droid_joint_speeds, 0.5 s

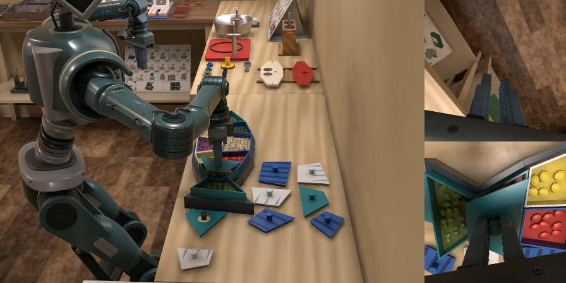R joints 74 76 -80 131 -96 88 -106, 332 -293 97, 1 0 -100, 34 94 0, 16. L joints 78 84 -65 134 -82 100 -109, 306 323 182, 0 1 -100, -36 93 1, 12. Torso joints 362. Base. Camera -176 -1565 847, 32 83 -45, 92 -38 -4

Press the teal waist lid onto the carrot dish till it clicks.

[-0.02, -0.07, -0.01, -0.01, -0.04, 0.01, -0.13, 1.00, 0.00, 0.00, 0.00, 0.00, 0.00, 0.00, 0.00, 0.89, 0.000, 0.000, 0.000, 0.000]
